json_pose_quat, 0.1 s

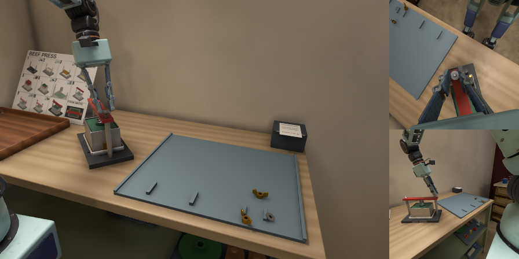R 479 7 194, -22 -28 -93, -66 75 -7, 21. Base. Camera -173 -371 440, 90 15 -40, 18 -98 5
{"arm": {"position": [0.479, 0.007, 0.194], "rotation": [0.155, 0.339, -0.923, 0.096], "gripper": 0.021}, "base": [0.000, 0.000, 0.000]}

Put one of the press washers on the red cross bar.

{"arm": {"position": [0.479, 0.007, 0.192], "gripper": 0.018}}
